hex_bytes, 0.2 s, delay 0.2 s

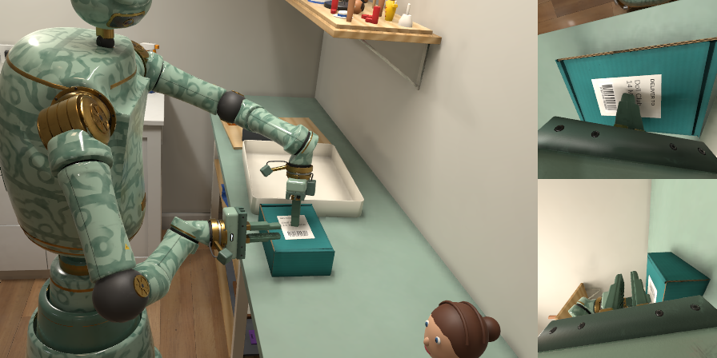R 76 644 1034, 97 1 24, 4 98 -17, 13. L 136 696 1175, 3 98 -21, 19 20 96, 0. Base. Camera 784, 4 44 90, 100 -10 0

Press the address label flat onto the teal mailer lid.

800800800800800800E0F77B69584C800800800FFF800800800
